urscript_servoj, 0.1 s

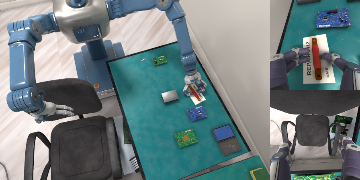R joints 135 0 44 0 -90 -90, 658 -226 206, 0 0 -100, 0 100 0, 126, tips 0 -75 146, 12 74 147, -12 74 147. L joints 137 41 81 -59 -16 100, 684 531 11, 60 19 -78, 4 -98 -21, 32, tips 0 26 131, 12 -21 130, -12 -24 131. Torso joints 481. Camera 937 72 958, -37 11 -92, 29 96 0
servoj([2.3598, 0.0009, 0.7662, -0.0010, -1.5755, -1.5714]) # right
rq_move(0) # right
set_thumb([0.000, -0.075, 0.146]) # right
set_index([0.012, 0.074, 0.147]) # right
set_middle([-0.012, 0.074, 0.147]) # right
servoj([2.3997, 0.7099, 1.4122, -1.0229, -0.2859, 1.7515]) # left
rq_move(191) # left
set_thumb([0.000, 0.026, 0.131]) # left
set_index([0.012, -0.021, 0.130]) # left
set_middle([-0.012, -0.024, 0.131]) # left
set_torso([0.481])

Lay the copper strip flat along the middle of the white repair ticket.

set_thumb([0.000, 0.024, 0.130]) # left
set_index([0.012, -0.024, 0.130]) # left
